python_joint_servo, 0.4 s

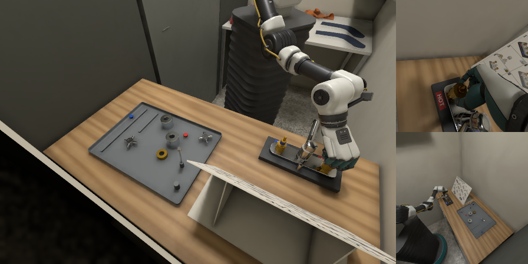R joints 43 0 54 0 -59 12, 675 -222 81, 3 12 -99, 99 -16 1, 22, tips 11 19 125, 19 69 125, 6 45 69, -10 42 61, -22 41 56. Torso joints 448. Base. Camera 805 -705 589, -61 20 -76, 36 93 -4
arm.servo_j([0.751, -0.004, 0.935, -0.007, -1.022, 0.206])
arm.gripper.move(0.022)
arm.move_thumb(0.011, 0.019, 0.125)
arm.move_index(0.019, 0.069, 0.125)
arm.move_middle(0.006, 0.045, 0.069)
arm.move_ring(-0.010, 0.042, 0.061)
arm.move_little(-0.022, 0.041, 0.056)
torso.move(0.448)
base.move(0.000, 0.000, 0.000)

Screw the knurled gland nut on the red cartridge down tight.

arm.servo_j([0.753, -0.006, 0.933, -0.010, -1.026, 0.208])
arm.gripper.move(0.028)
arm.move_thumb(0.017, 0.015, 0.124)
arm.move_index(0.014, 0.076, 0.125)
arm.move_middle(0.006, 0.045, 0.068)
arm.move_ring(-0.010, 0.042, 0.062)
arm.move_little(-0.021, 0.041, 0.055)
